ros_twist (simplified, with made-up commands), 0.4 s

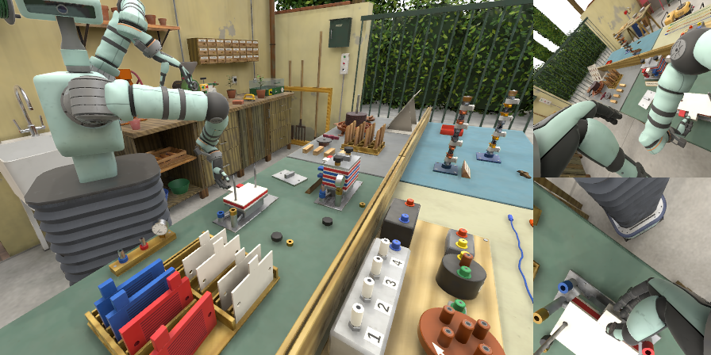R 391 -162 88, 21 -94 -26, -8 25 -96, 19, tips 13 24 104, 19 55 105, 4 56 105. L 283 -46 452, -1 1 -100, -100 -3 1, 81, tips 13 10 103, 18 -89 104, 3 -90 105. Base. Camera 106 -1010 537, 43 79 -44, 87 -49 -3

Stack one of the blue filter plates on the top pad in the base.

right_twist: {linear: {x: -0.062, y: 0.030, z: -0.001}, angular: {x: 0.31, y: 0.16, z: 0.03}}
right_gripper: {position: 0.037}
right_thumb: {thumb_x: 0.000, thumb_y: -0.007, thumb_z: 0.000}
right_index: {index_x: -0.001, index_y: 0.007, index_z: 0.000}
right_middle: {middle_x: -0.001, middle_y: 0.006, middle_z: 0.000}
left_twist: {linear: {x: 0.000, y: 0.002, z: 0.000}, angular: {x: 0.00, y: 0.00, z: 0.00}}
left_gripper: {position: 0.081}
left_thumb: {thumb_x: 0.000, thumb_y: 0.000, thumb_z: 0.000}
left_index: {index_x: 0.000, index_y: 0.000, index_z: 0.000}
left_middle: {middle_x: 0.000, middle_y: 0.000, middle_z: 0.000}
cmd_vel: {linear: {x: 0.000, y: 0.000}, angular: {z: 0.000}}
